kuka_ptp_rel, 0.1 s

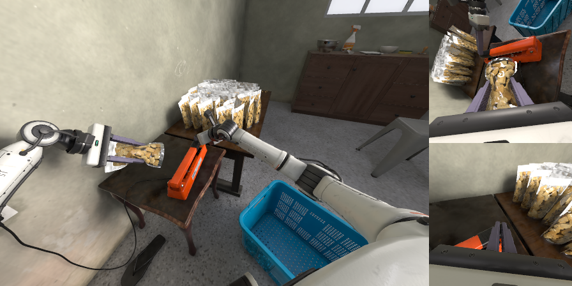R joints 49 31 -45 81 -145 50 21, 726 -185 577, 79 23 -57, 27 -96 0, 6. L joints 63 25 -45 68 -96 71 -92, 647 71 627, 28 -68 -68, -79 24 -56, 54. Torso joints 17. Head -23 38. Camera 147 -33 1000, 73 -31 -61, -39 -92 0

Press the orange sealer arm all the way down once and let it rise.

R: GRIP(8.2)
L: GRIP(52.8)
